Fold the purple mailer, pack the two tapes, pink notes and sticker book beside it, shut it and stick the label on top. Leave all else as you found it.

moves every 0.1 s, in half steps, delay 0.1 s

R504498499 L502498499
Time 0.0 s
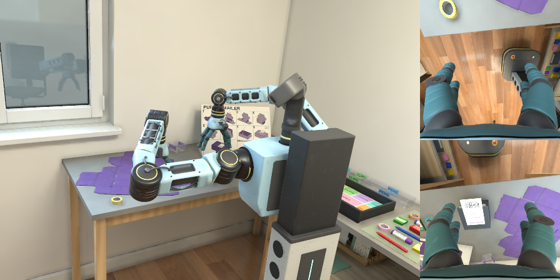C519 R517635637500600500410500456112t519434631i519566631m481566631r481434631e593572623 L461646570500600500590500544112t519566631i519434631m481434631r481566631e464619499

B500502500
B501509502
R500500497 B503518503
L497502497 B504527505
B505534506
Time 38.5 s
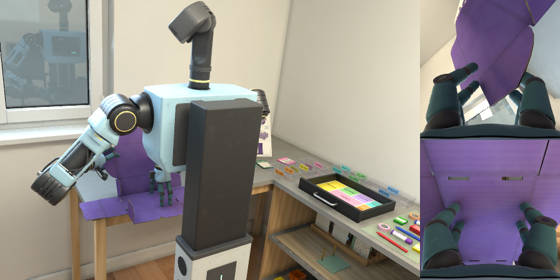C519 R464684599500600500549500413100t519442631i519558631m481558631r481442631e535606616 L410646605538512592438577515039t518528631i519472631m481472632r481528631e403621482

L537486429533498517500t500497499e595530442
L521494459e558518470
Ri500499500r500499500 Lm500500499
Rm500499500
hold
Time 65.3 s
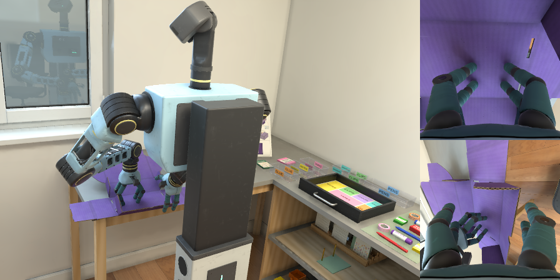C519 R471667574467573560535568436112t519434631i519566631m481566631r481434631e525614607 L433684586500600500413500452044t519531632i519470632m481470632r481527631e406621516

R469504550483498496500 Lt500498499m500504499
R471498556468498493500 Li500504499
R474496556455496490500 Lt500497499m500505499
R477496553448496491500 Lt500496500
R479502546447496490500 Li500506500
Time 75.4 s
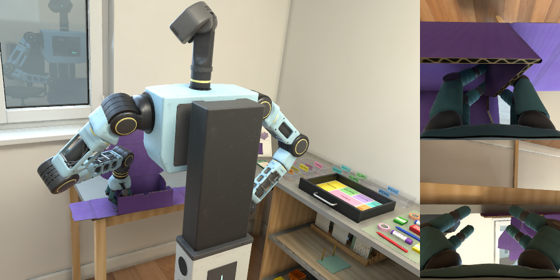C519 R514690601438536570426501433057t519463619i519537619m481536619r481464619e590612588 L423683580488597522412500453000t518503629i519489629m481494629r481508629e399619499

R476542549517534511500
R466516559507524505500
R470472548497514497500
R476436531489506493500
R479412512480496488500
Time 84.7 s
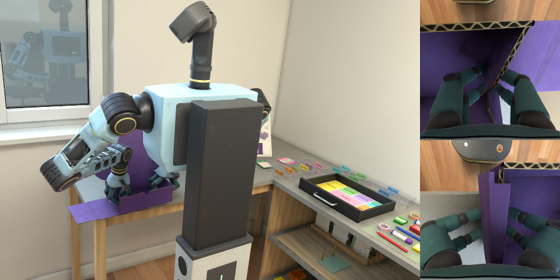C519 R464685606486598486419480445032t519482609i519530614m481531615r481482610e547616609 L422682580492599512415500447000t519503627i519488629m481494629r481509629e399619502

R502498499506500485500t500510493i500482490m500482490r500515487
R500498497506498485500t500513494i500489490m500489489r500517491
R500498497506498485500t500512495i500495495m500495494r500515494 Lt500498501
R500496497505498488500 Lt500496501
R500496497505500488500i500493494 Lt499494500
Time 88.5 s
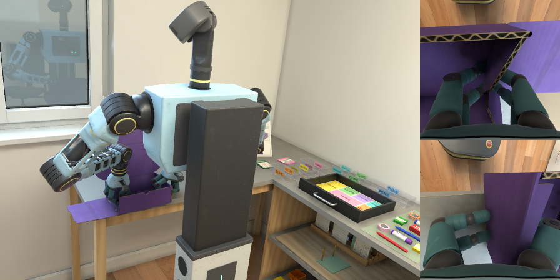C519 R465687607471593480423465447012t519493605i519521609m481522609r481493606e554617607 L422683580492599512415500447000t518502630i519487630m481494629r481509630e400619502

Rt500495501i500504501m500504501r500495500
Rt500489503i500504501r500488502
Rt500487503i500504501m500502501r500487503
Rt500491503i500503501r500491503
Rt500497502m500501501r500496502
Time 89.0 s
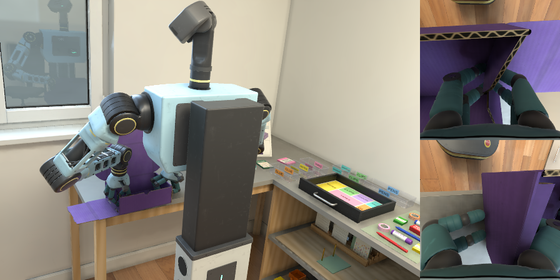C519 R464687607469593480424463447026t519483607i519526610m481526610r481484607e555617607 L422683580492599512415500447000t518502630i519487630m481494629r481509630e400619502

Rr500500501
Rm500501500
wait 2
R507518499t500505500i500501500r500505500
R507514499i500501500
R507512499t500505500i500499500
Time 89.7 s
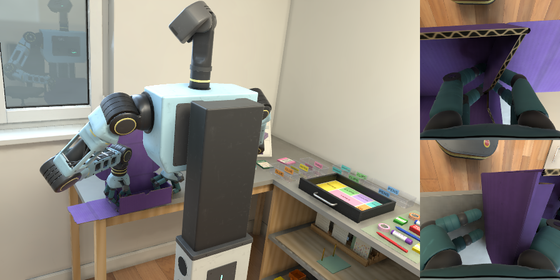C519 R464687607468593479424462447028t519482609i519526610m481526611r481482609e555617607 L422683580492599512415500447000t518502630i519487630m481494629r481509630e400619502

R507508499t500505500i500499500r500505500
R507506499t500505500i500499500r500505500
R507504499t500505500i500501500r500505500
R507504499t500505500i500501500r500505500
Rt500500499r500505500
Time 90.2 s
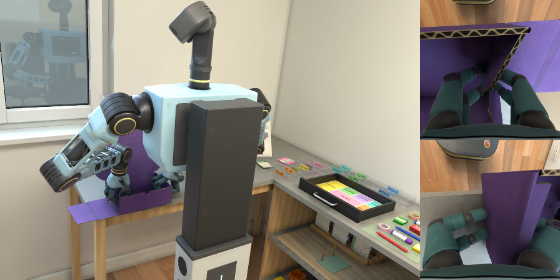C519 R465686607469593479424463447021t519489610i519526610m481526611r481489609e555617607 L422683580492599512415500447000t518502630i519487630m481494629r481509630e400619502

Rt500502498i500496499m500496499r500502499
Rt500503497i500494498m500494498r500503497
Ri500495498m500495498
hold
Rm500499500
Ri500500501
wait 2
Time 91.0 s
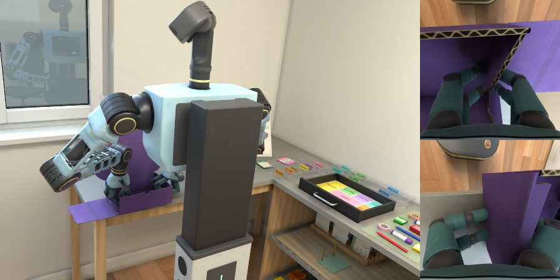C519 R465686607469593479424463447015t519490609i519522609m481522609r481491608e555617607 L422683580492599512415500447000t518502630i519487630m481494629r481509630e400619502

R503502497504500492500
R503502497509500482500
R503500497512500474500
R500500497515500472500i500500499
R499498496514500470500t500504499i500498497m500499499r500504498
R499498496514498470500i500497497m500498498r500505498
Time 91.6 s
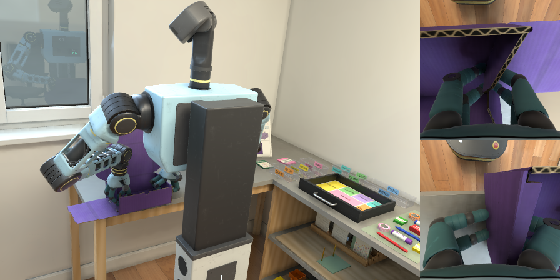C519 R465687607480597485420475445014t519491608i519522610m481522609r481492607e551617608 L422683580492599512415500447000t518502630i519487630m481494629r481509630e400619502

R499498496510498478500i500497498m500497498
Rt500504498i500496498m500496497r500506498
Rt500505498m500496498r500506497
Ri500496498m500496498
hold
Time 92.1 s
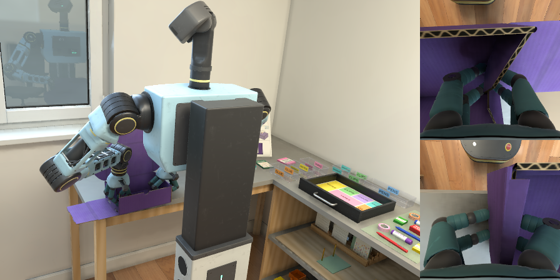C519 R466686607492599491418488444009t519494608i519519607m481519607r481494607e545616608 L422683580492599512415500447000t518502630i519487630m481494629r481509630e399619502

Rt500505497i500495498m500495498r500507496
hold
Rt500506497i500495498m500495498r500508496
R499500496505500493500r500508495
R500502497510500487500t500506496i500494497m500494497r500509494
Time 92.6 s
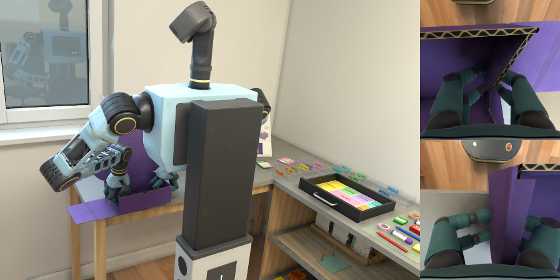C519 R466686607492599491418489444005t519496608i519517607m481517607r481496607e545616608 L422683580492599512415499447000t518502630i519488630m481494629r481510630e399619502

R500502500515500480500
R500502500519500476500t500507495i500493496m500493496r500509493
R500504500517500480500
R502508499511500485500t500507494i500492495m500492495r500510491
R502512499506500492500
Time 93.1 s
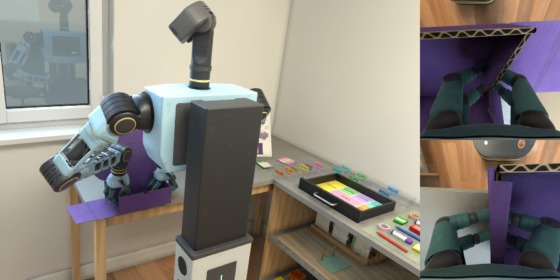C519 R466687608505600501418504443003t519496608i519516606m481516606r481496607e539616608 L422683580492599512415499447000t518502630i519487630m481494629r481510630e399619502

R500518497t500508493m500491495r500512490
R500518497
Ri500491494m500490493
hold
Rt500509493i500490494m500489493r500513489
hold
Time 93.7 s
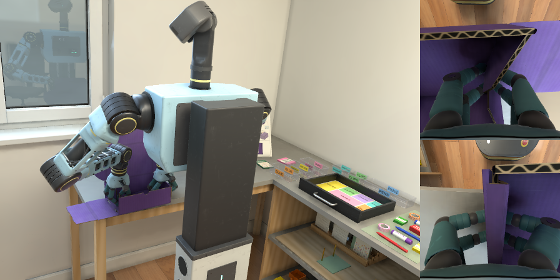C519 R466688608505600502418505443002t519497607i519515604m481516605r481497606e538616608 L422683580492599512415499447000t518502630i519487630m481494629r481510630e400619502

hold
R500516497t500508494i500491496m500491495r500512491
R500518497t500507495i500493497m500492496r500510493
R500520497t500506496i500494498m500494497r500509494
Rt500506497i500495499m500495498r500508495
R500522497t500505498m500495499r500507496
Ri500496500m500496499
R500524497
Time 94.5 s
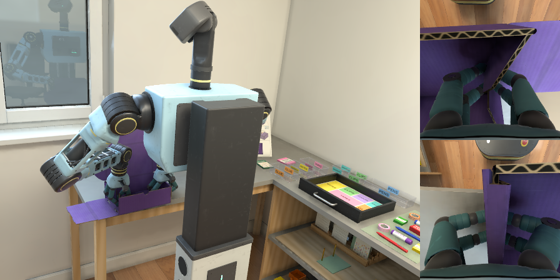C519 R466688608505600502418505443003t519496606i519516604m481516605r481497606e538616608 L422683580492599512415499447000t518502630i519487630m481494629r481510630e400619502

R500526497i500497500r500506497
Rt500504498
Rt500504499m500496500
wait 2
Rt500502499i500498500m500498500r500503499
Rt500500499i500499500m500500499r500500501
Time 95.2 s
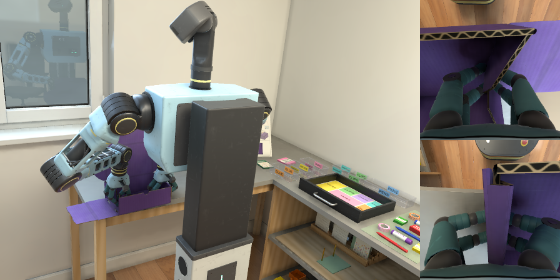C519 R466688608504600502418505443003t519496606i519516604m481517604r481497604e538617607 L422683580492599512416499447000t518502630i519487630m481494629r481510630e400619502

Rt500498500i500502500m500502500r500498500
Rt500496501i500504501m500503501r500496501
Rt500485502i500509506m500508506r500485502
R503518497t500483502i500511508m500511509r500481503
Rt500485502i500507505m500508506
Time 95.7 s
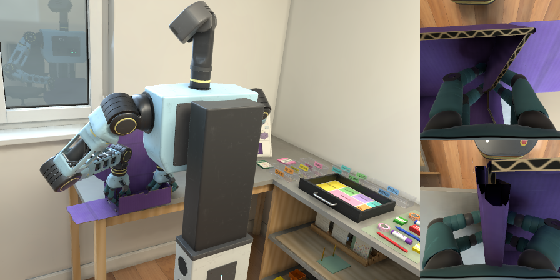C519 R466689608504600502418504443018t519487607i519521607m481521607r481488606e538617607 L422683580492599512415499447000t518502630i519487630m481494629r481510630e399619502

Rt500494502i500502501m500503502r500492502
hold
Rm500503501
Rm500503502r500501501
Rm500504502
Ri500501500
hold
Rm500504503
Rm500505503
hold
Ri500499500
Rt500504500i500495500m500497501r500504500
R504520499m500496500
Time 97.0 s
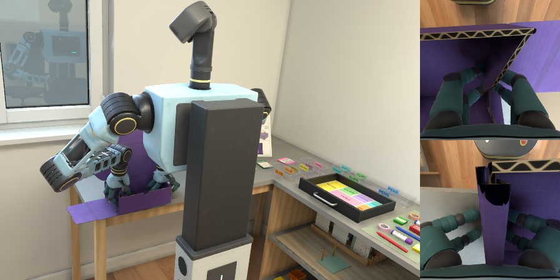C519 R466689608504600502418504443031t519478609i519525609m481524609r481478609e538617607 L422683580492599512415500447000t518502630i519487630m481494629r481510630e400619502

R504524499i500495500m500495500
R506526498t500501499i500499499m500498499r500501499
R506528498t500503498i500496498m500496498r500504498
Rt500501500i500498500m500498500r500501500
Rt500500501r500500501
Ri500500501
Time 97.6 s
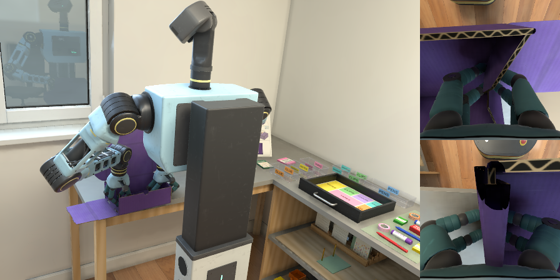C519 R466689608503600502418504443020t519482609i519518609m481519609r481482609e538617607 L422683579492599512415500447000t518502630i519487630m481494629r481510630e400619502

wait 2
R503514497500500494500
R502500496497500500500
R500490494491500508500
R500484494486500517500
R503480495481500527500
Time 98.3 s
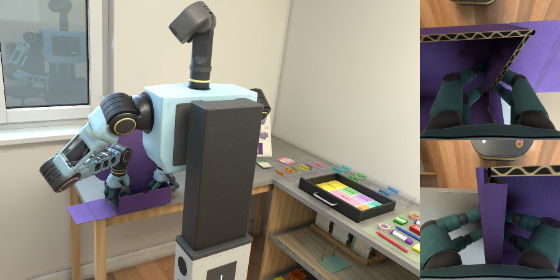C519 R465688608500600498418499443020t519482609i519518609m481519609r481482609e539617607 L422683580492599512415500447000t518502630i519487630m481494629r481509630e400619502

R506482495479500534500
R506490498477500538500
R506498500478502539500
R504508502483502533500e547498494
R503516500488502523500
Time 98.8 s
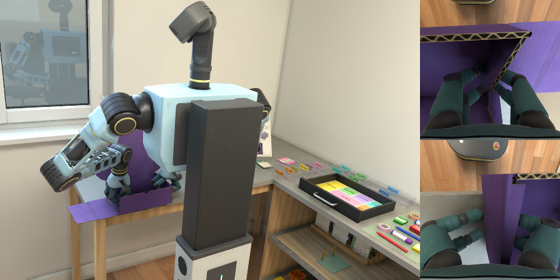C519 R465686607477596483421471446020t519482609i519518609m481519609r481482609e551617608 L423683580492599512415500447000t517502630i519487630m481494629r481509630e400619502

R503522500
R502524499
R504524499498500501500
hold
hold
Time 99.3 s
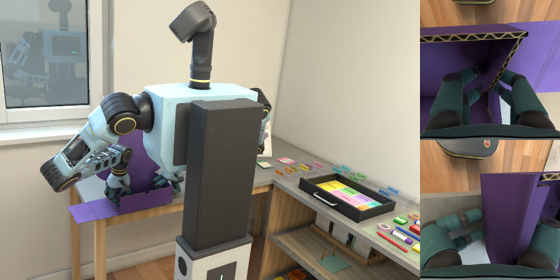C519 R464687607469593479424463447020t519482609i519518609m481519609r481482609e555617607 L423683580492599512415500447000t517501630i519487630m481493629r481509630e400619502

hold
hold
hold
hold
hold
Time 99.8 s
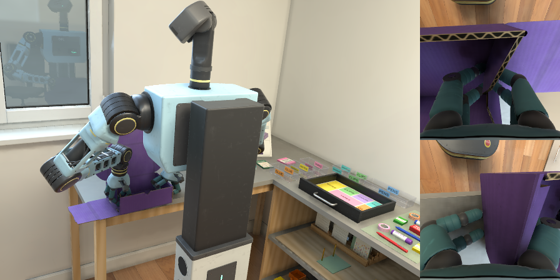C519 R465688607469593480424463447020t519482609i519518609m481519609r481482609e554617607 L423683580492599512415500447000t517501630i519487630m481493629r481508630e400619502

Lt501490495i500511496m500510495r500490495
Lt501501501i500502501m500500501r500500501
Lt501527507i500480505m500477507r500523506
Lt501552505i500461504m500455506r500546505
Lt501552502i500453500m500448501r500553500
Lt500547497i500460496m500457496r500541496
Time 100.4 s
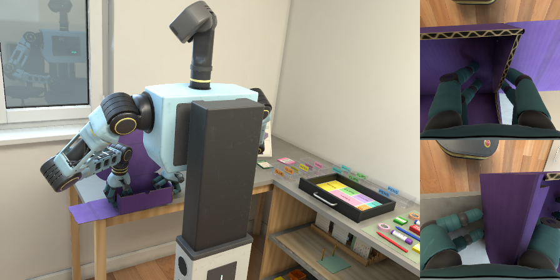C519 R465688607469593479424463447020t519482609i519518609m481519609r481482609e555617607 L423682580492599512415500447043t518525636i519466636m481468637r481534636e400619503

Lt500531493
Lt500519494
Lt500509497
Lt500501500
Rt500499500i500502501r500499500 Lt500497501i500501500m500500499r500499500
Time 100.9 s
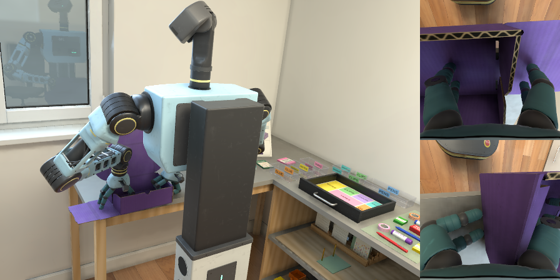C519 R465688607469593479424462447020t519482609i519518609m481519609r481482609e555617607 L423683580492599512415500447112t518569630i519435631m481435631r481565631e400619503

R502496499504498489500t500490503i500512504m500511504r500490503 L501470502t500485501i500512500m500512500r500488500
R500460500512496477500t500479515i500530519m500529519r500476518 L501424502
R494422500521490466500t500469521i500548519m500547520r500465521 L497394484505498503500t500488500i500512500m500511500r500489500
R490388498528482461500t500472517i500535516m500535516 L494388455512494508500t500489499i500511499m500510499r500490499
R486378493532464463500i500515506m500516506 L472414427519506510500t500488497i500511498m500510499r500489498
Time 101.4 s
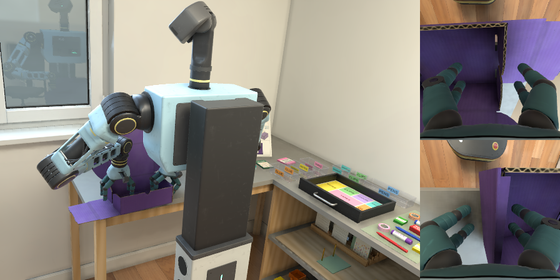C519 R464681607481597485422476443078t519457627i519551628m481550628r481457627e552615609 L422671579491599514416500446090t518553631i519447631m481446632r481553631e397617502

R481380487530444470500t500490502i500501501m500503501r500489502 L441448408522526510500t500488492i500512493m500511495r500489494
R473406483525426479500m500498501r500494501 L418484399526544512500t500491491i500512488m500512488r500488488
R468442480517410489500t500497500 L411510394530552514500t500494491i500506491m500507492r500494491
R466472479509406495500 L422530398540546516500i500504493m500506491r500495492
R469490479503410497500 L443542404547538516500t500498499i500503500m500504500r500497500
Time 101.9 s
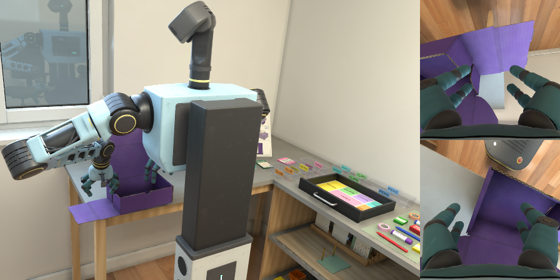C519 R460662605499600499454499411100t519442631i519558631m481558631r481442631e537608615 L409665561488593534406501465059t518538621i519462621m481461623r481538622e387599477

R473496481502416499500 L461550410551530514500t500499499i500501498m500502497r500499498
R475500482500422500500 L480554417550520513500
R476502484500428500500 L495558423549512511500
R476502484500430500500 L503558429547504510500
R473506481500424500500 L510562434556494513500
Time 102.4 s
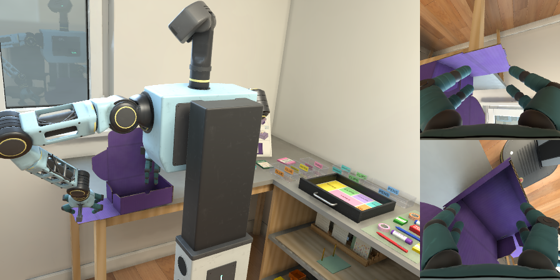C519 R453661600500600500515500401100t519442631i519558631m481558631r481441631e528604616 L400676544484572568402498479056t518536619i519464619m481464619r481537619e386578462

R471512480501418502500 L515566437563480515500
R476540481500428503500 L517576449569468518500e570644483
R484572487500448503500 L513582463568460519500
R492598494500470500500 L505584491559456521500
R497608497500486500500 L491578518545456520500
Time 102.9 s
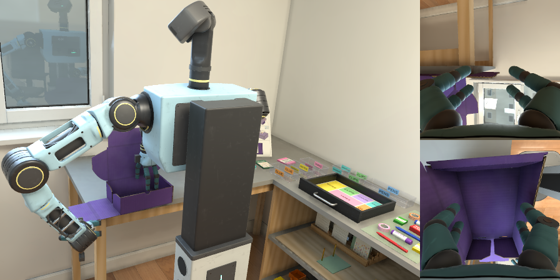C519 R448669597500600500555500417100t519442631i519558631m481558631r481441631e523603614 L401690534464538585408499461057t518536619i519463619m481464619r481537619e396598459

R502598499 L476554543527462514500
R504580499 L465524561514472507500
R503552500 L470478554500482500500
L482438538491492495500
Rr500501500 L498412528483502489500
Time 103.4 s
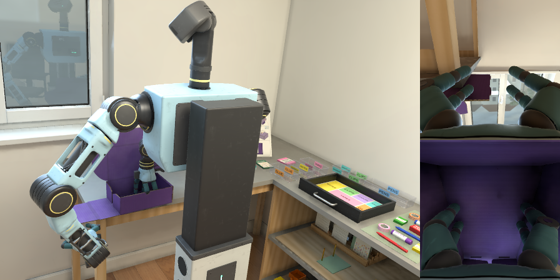C519 R448684597500600500558500419100t519442631i519559631m481558631r481441631e521609609 L395696542444522580418500443057t518536619i519463619m481464619r481537619e409618466

L509402526475510482500
Ri500500501 L519404531469514476500
L527412535466516469500
Ri500499501 L532424536467514460500
L538434536467510454500
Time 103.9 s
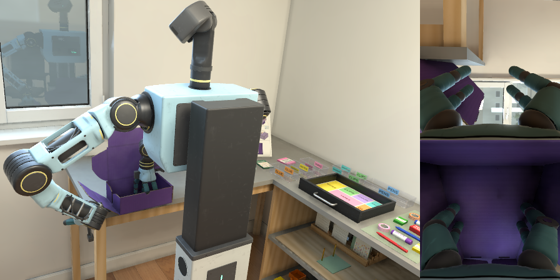C519 R448684597500600500558500419100t519442631i519559631m481558631r481441631e521609609 L398678547454546576415502448057t518536619i519463619m481464619r481537619e396600460

Rr500502501 L541444536469508450500
Rt500499501 L544448537470506449500
L547454541470504449500
L552460543472502451500
L555466548471502453500m500499500
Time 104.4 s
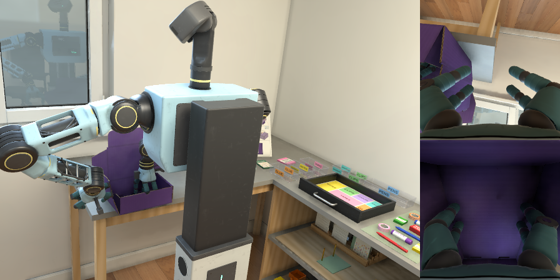C519 R448684597500600500559500419100t519442631i519559631m481558631r481441631e520609609 L406668554478573565416520449057t518536619i519463619m481464619r481537619e388586463

L560470549471502453500
Rt499499500m500500501 L564476551470504458500
L564482551466508463500
L562496552460512474500
L558510551455514483500
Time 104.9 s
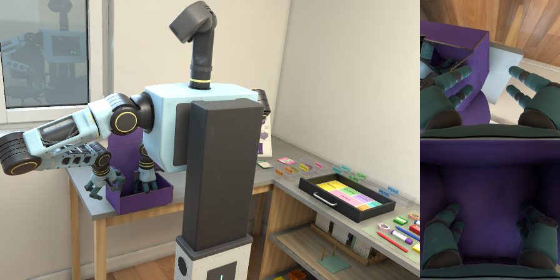C519 R448684597500600500558500419100t519442632i519559631m481558631r481442631e521609609 L418663564502588548423532445054t518536619i519466618m481463619r481537619e387592470

Ri500498501 L546532545449512496500i500495501
L532552536448508507500i500491503
L522568529447506518500i500490503
Rt500499499 L516574526451504523500i500491503
L510556518463502521500i500493502
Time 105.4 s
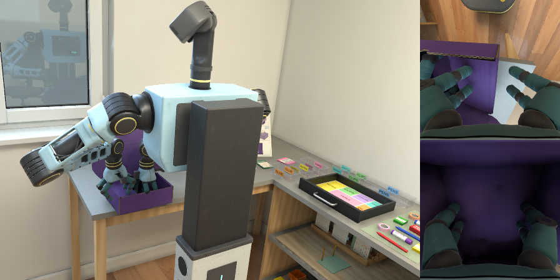C519 R448684597500600500558500419100t518442631i519559631m481558631r481442631e520609609 L426674572504599512419510442058t518536619i519462619m481463619r481537619e393613496

Ri500498500 L505530509480500514500i500496501
hold
L499506498i500499500m500501500
Rm500499500 Li500499499
Li500500499
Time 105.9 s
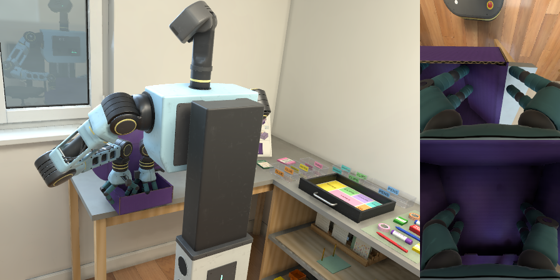C519 R448684597500600500558500419101t519442631i519559631m481559631r481442631e521609609 L427677573498600503419500442060t518536619i519460620m481463619r481537619e396615502

Rr500502501 Li500500499
L498506504t500493494i500500501r500492494
L498514510497500500500
L497522518496500498500t500493494i500501500r500493494
Rt500500501i500497501 L497526521495500497500t500496496i500501500r500495496
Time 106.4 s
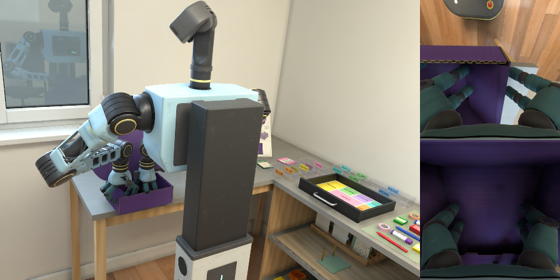C519 R448684597500600500558500419101t519442631i519558631m481558631r481441631e521609609 L426678573498600502419500442053t519530614i519461620m481463619r481530615e396616503

L495524519495500497500t500497497r500497497
L493518514t500498499i500506499m500505499r500496499
L493514511497500497500t500492497i500518495m500517495r500488495
Rr500503501 L492510509t500487494i500529490m500527489r500480490
L492508509496500498500t500485493i500527489m500527488r500478488
